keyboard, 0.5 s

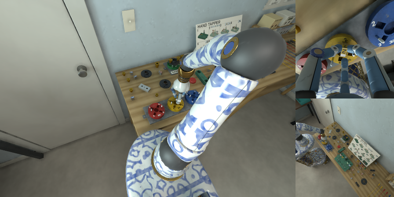R 183 614 440, 0 100 -4, 77 -3 -64, 23, tips 0 -14 147, 10 8 147, -28 16 146. Base. Head -22 55. Camera 675, 0 82 57, 100 0 0

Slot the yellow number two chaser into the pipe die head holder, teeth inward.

> f4 x15
